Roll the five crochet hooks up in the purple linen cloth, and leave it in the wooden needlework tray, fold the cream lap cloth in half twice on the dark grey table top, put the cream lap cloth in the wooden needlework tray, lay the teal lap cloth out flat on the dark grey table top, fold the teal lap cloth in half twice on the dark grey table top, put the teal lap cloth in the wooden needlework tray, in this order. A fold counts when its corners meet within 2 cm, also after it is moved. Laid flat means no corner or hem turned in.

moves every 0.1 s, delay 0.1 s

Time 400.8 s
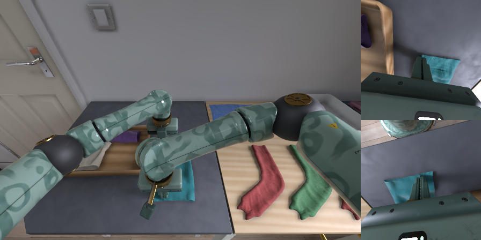C542 R489623294500600500400500501002e557547302 L486623348500600500600500498002e432570299 E500542

R504491499501501497500 L504492500501500497500
R504490499500500496500 L504490500501500496500
R504489500500500496500 L505490499500500496500
R505488500500500496500 L505490499500500496500
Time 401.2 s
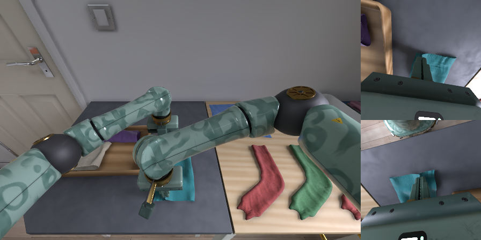C542 R490620294505600500400505502002e556543302 L487619348504600500600496498002e431569299 E500542

R505488499500500495500 L505489500500500496500
R504488499500500494500 L505489500500500496500
R503488499500500494500 L506489499500500495500
R503489499500501494500 L506490499500500494500
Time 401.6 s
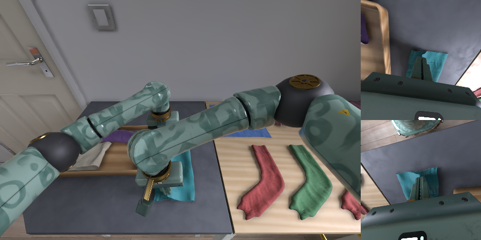C542 R492615294512599500401512502002e554538302 L490615348510599500599490498002e430568299 E500542

R502491499500501493500 L505490499500500494500
R500493499500500493500 L504491500500500494500
R498497500500500493500 L502494500500500493500
R495502499500500493500 L500498499500500492500
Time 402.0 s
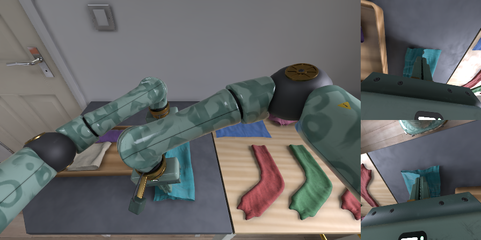C542 R492611294523597500403523503002e547532301 L492611348521598500598479498002e427569299 E500542

R493504499500500492500 L497502499500500492500
R492504499500500492500e477505494 L495505499500500491500
R492505499500500493500 L494506500500500491500
R492506499501500493500 L495506500500500492500
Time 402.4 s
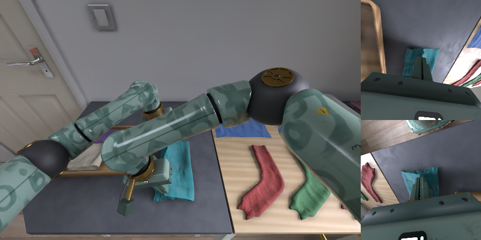C542 R490613294533594499406533502002e539533299 L490613347532595499595468498002e424572297 E500542

R493506499501500493500 L495506500501500492500
R493506500500500494500e483511494 L495506499501500493500
R494507499500500495500e486514495 L495508499500499494500
R495509499500500495500e487515495 L497509500500500495500
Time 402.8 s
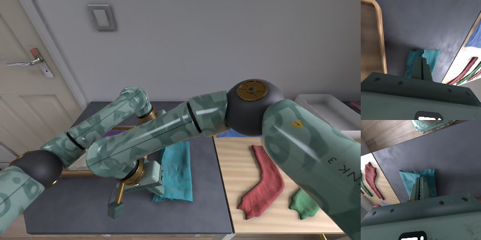C542 R486616294542591499409542502002e530536296 L488616348542591500591458498002e419577293 E500542

R496509500501500496500e488514495 L497508500500500495500
R496509500500500496500e491515495 L496508499500500496500
R497507499500500496500e492514495 L497506500500500496500
R498505499e495513497 L498505499500500497500
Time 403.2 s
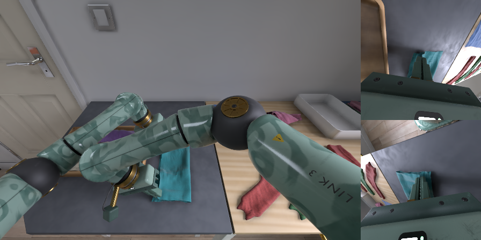C542 R485620294548588499412548502002e525542294 L487619348548588500588452498002e417580290 E500542

hold
R499501499500500499500 L500500500
hold
hold
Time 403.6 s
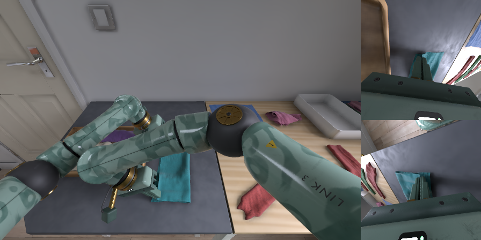C542 R484621294550587499413550502002e523546293 L486621348549587499587451498002e416581289 E500542

R501499500
L501499499
hold
hold
L500500499
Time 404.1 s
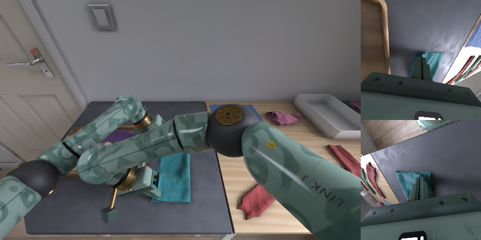C542 R484621294550587499413550502002e523546293 L486620348549587499587451498002e416581289 E500542

R499501499500500501500e503507501 L500501500
R498501499e504510501 L500501500500500501500
R498502500500500501500e502509500 L501501500
R499502500500499501500 L501501500500500501500
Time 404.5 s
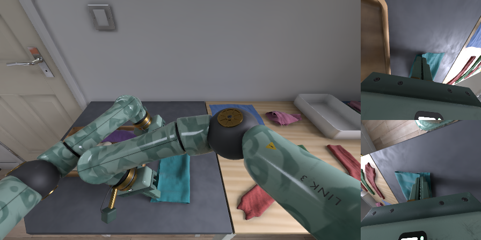C542 R483622294549587499413549502002e524548293 L486621348549587499587451498002e417581289 E500542

R499502499500499502500 L500501500500500501500
R499501499 L500501500
R499501499 L500501499500500501500
hold
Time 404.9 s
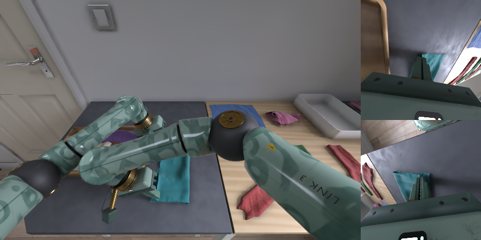C542 R483623294547588499412547501002e525550294 L486622348548588499588452498002e417581290 E500542

hold
R500499500 L500499500
hold
R500499500500500500510 L500499500500500500510
R500499499
R499499499
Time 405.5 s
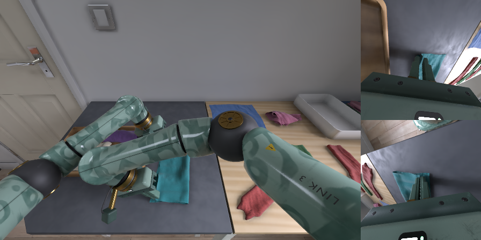C542 R483623294547588499412547501002e525550293 L486622348547588499588453498012e418581290 E500542

L500499499
hold
hold
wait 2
R500499500500500504500 L500499500500500503500
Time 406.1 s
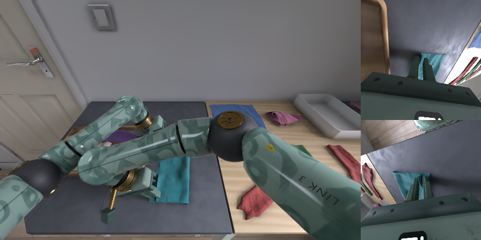C542 R482623294547588499412547501012e524550293 L486622348547588499588453498012e417581290 E500542

R500499500500500507500 L500499500500500507500
R501498500500500510500 L500498500500501510500
R500498499500500512500 L499498500500500512500
R500498499500500514500 L499497501500500514500
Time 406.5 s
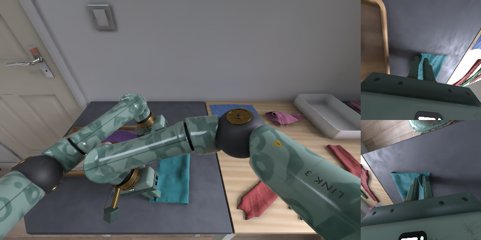C542 R482622294539592499408539502012e530550296 L486622348539592499592461498012e419579292 E500542

R500498499500500514500 L500498500500500514500
R499499499500500514500e529513507 L500499500500500514500
R498500499500500514500 L498501500500500514500
R498501500500500513500 L498501500500500514500
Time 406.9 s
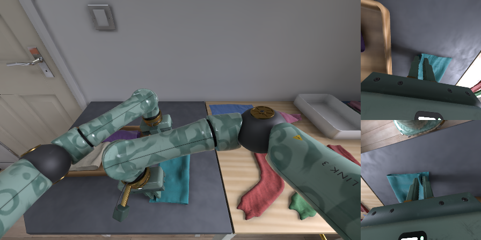C542 R482621293519598500402519502012e542553299 L486621348519598500598480498012e425574296 E500542

R498501500500500512500 L498500500500500512500
R498501499500500509500 L498501499500500509500
R497501499500500505500 L497501500500500505500
R496502499 L496501500
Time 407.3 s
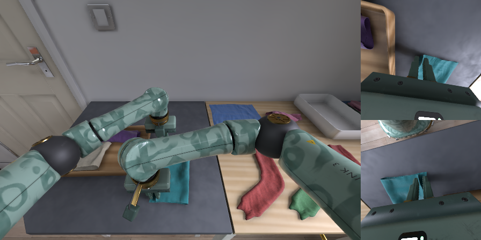C542 R481622293501600500400501502012e551558300 L485621348502600500600498498012e430570298 E500542

R496501499 L496501499
R497501500 L496501499
R498502500 L497502499
R498503499 L499503500
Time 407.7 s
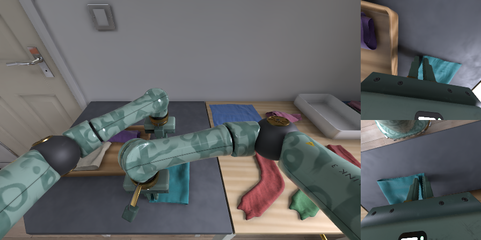C542 R480623293500600500400500502012e551559299 L483622348500600500600500498012e430570298 E500542

R499503499 L500503500
R499503499 L500502499
R500502500 L500502499
R500501500
